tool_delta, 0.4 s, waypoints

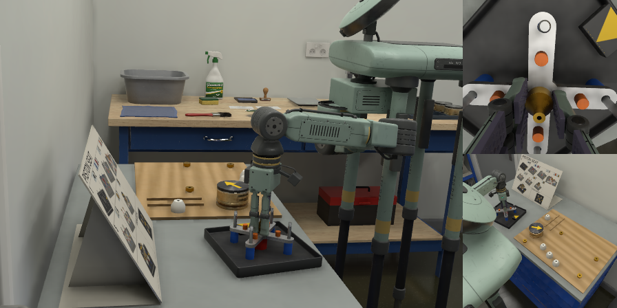R 98 495 1248, 0 100 0, 37 0 93, 24. Base. Camera 1415, 1 25 97, 100 -5 0

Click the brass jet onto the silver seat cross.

R499500508500500500490 B500500500
